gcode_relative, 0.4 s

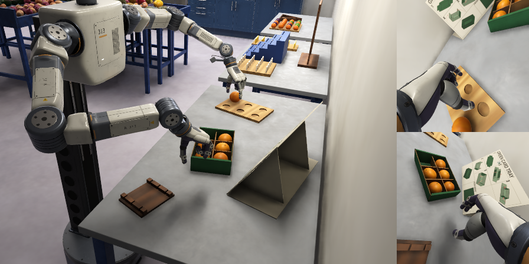R 553 -183 1003, 0 0 -100, 61 79 0, 60, tips 15 9 124, 23 84 125, 6 84 125, -10 41 66, -22 39 60. L 510 497 959, -1 0 -100, -84 54 1, 54, tips 15 0 125, 15 -93 125, 6 -43 74, -10 -40 66, -22 -39 60. Base. Camera 862 -1039 1624, -29 82 -50, 94 35 4

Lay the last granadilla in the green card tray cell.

T1 G91 G1 X0.0 Y0.0 Z0.0 A0.0 B0.0 C0.0 S59.6
T2 G91 G1 X-15.6 Y86.1 Z-11.6 A0.0 B0.0 C0.0 S53.4
